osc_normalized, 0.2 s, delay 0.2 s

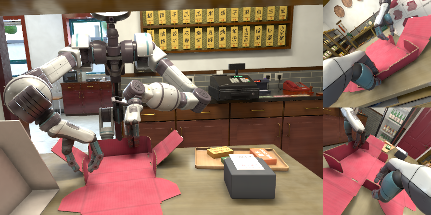R 868 -122 64, -10 0 -100, -2 100 0, 25, tips 22 35 153, 30 80 155, 5 81 154. L 653 51 46, 11 -1 -99, -99 5 -11, 0, tips 22 -49 153, 29 -67 154, 5 -66 152. Base. Camera 1620 1 386, -96 18 -19, 19 98 -4

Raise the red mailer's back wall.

[0.000, -0.001, -0.005, 0.000, 0.000, 0.000, 0.82, 0.001, 0.014, 0.000, 0.000, -0.026, 0.000, 0.000, -0.019, 0.000, 0.000, 0.000, 0.000, 0.000, 0.000, 0.000, 1.00, 0.000, 0.000, 0.000, 0.000, 0.000, 0.000, 0.000, 0.000, 0.000, 0.000, 0.000, 0.000]
